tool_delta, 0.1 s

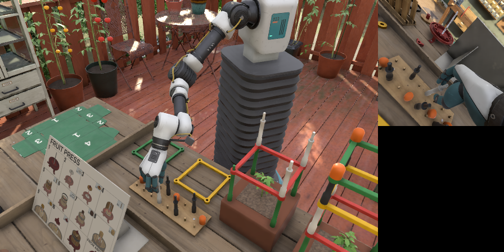R -108 762 681, 0 100 0, -42 0 -91, 28, tips 15 25 124, 24 68 126, 7 68 125, -10 40 66, -21 39 60. Base. Camera 869, 0 59 81, 100 0 0

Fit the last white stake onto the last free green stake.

R499500503500500500499t500500500r500500500l500500500 B500500500
